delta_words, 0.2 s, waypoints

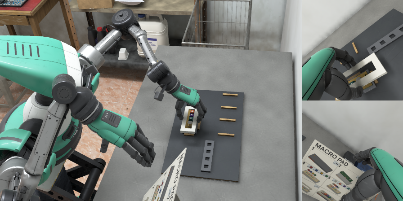R -126 690 630, 0 100 0, 97 0 -24, 96, tips 15 -12 123, 21 106 124, 4 106 125, -13 107 122, -28 104 102. L 45 1001 1061, 1 100 0, -98 1 20, 47, tips 15 -15 124, 24 -77 125, 6 -78 125, -10 -42 56, -22 -42 51. Base. Camera 1077, -6 65 76, 100 10 0

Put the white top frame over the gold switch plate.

R right 0 tipaway 0 L right 6 down 10 away 44 tipaway 1 cw 1 close 14t501487498i499507499m500506498r501500500l500500500 B500500500
